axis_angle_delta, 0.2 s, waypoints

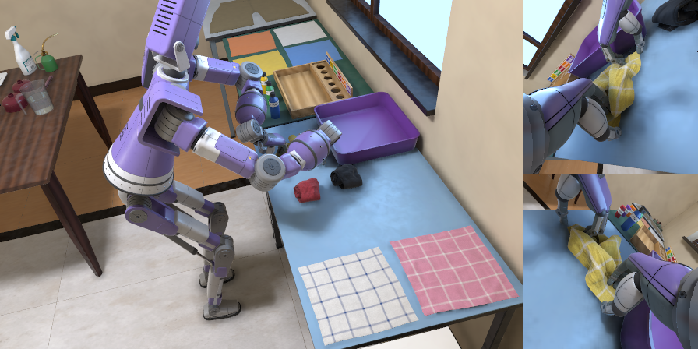R 542 -53 778, 13 4 -99, -17 99 2, 35, tips 15 22 124, 21 72 125, 4 72 125, -12 72 122. L 387 9 778, -4 14 -99, -93 -37 -2, 36, tips 15 -21 124, 21 -72 125, 4 -72 125, -13 -73 122. Base. Camera 203 -1318 1876, 6 75 -66, 97 -20 -13

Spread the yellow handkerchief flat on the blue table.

right position: 0.0 0.0 -0.4; gripper: 3.6; thumb: 0.0 0.0 0.0; index: 0.0 0.1 0.1; middle: 0.0 0.1 0.0; ring: 0.0 0.0 0.0
left position: 0.0 0.1 -0.4; gripper: 3.6; thumb: 0.0 0.0 0.0; index: 0.0 0.1 0.0; middle: 0.0 -0.1 0.0
base: 0.0 0.0 0.0
